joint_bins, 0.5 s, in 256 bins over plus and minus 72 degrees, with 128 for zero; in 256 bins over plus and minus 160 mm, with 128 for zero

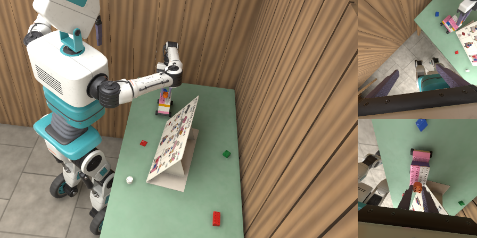R joints 87 22 -99 65 -84 104 11, 482 -209 901, -35 -23 -91, 55 -84 0, 30. L joints 112 35 -60 118 -51 115 -82, 273 137 1195, 0 0 -100, 0 -100 0, 128. Torso joints 384. Base. Camera -621 -1004 2182, 58 36 -74, 62 -78 11

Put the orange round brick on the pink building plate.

127 127 127 126 127 127 127 0 128 128 128 128 128 128 128 255 128 128 128 128
